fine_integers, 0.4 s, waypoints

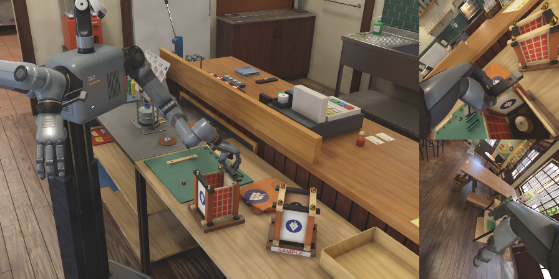R 417 -503 554, 0 -1 -100, 64 -77 0, 96, tips 17 -13 122, 29 106 123, 6 107 125, -18 107 121. L 576 217 230, 3 2 -100, -63 -77 -4, 19, tips 17 -30 123, 25 -66 125, 6 -65 125, -13 -42 57. Base. Camera 1273 -1204 1149, -44 78 -45, 87 50 2
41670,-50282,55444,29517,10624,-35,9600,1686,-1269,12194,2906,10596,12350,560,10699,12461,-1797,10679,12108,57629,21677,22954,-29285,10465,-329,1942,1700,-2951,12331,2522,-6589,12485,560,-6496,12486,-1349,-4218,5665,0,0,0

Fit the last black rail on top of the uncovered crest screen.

41668,-50289,55443,29517,10623,-34,9600,1682,-1267,12195,2905,10594,12350,560,10697,12462,-1797,10676,12109,57673,21769,22394,-29285,10664,-564,495,1800,-3951,12131,2422,-5889,12285,560,-5902,12283,-1344,-4270,5661,-2,1,0
